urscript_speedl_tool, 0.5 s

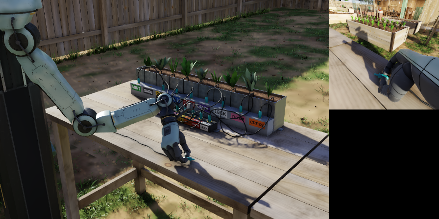R 69 751 1271, 48 86 -19, -36 -1 -93, 0, tips 22 40 128, 25 66 131, 8 52 77, -14 50 70. Base. Camera 760, -1 38 92, 100 3 0

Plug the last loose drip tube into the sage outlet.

speedl(in_tool([-0.016, -0.106, -0.136, 0.34, -0.33, -0.83]), a=5)
rq_move(255)
set_thumb([0.002, 0.008, -0.004])
set_index([0.002, -0.006, -0.004])
set_middle([0.000, 0.002, -0.002])
set_ring([0.000, 0.001, -0.002])
set_base([0.000, 0.000, 0.000])
